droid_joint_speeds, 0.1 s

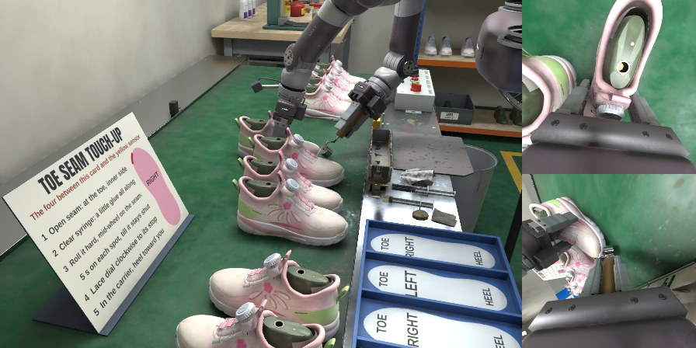R joints 7 42 78 58 -60 -45 -85, 426 -94 62, 45 57 -69, -46 -52 -72, 22. L joints -24 83 16 41 -16 32 -132, 574 -1 37, 21 7 -97, 20 -98 -3, 68. Torso joints 852. Base. Camera 149 1017 512, 37 -81 -46, -91 -42 0

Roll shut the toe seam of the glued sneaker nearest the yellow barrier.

[0.29, -0.41, 0.16, 0.36, -0.21, -0.07, -0.12, 0.87, -0.02, -0.09, 0.04, 0.06, -0.03, -0.01, 0.05, 0.39, 0.001, 0.000, 0.000, 0.00]
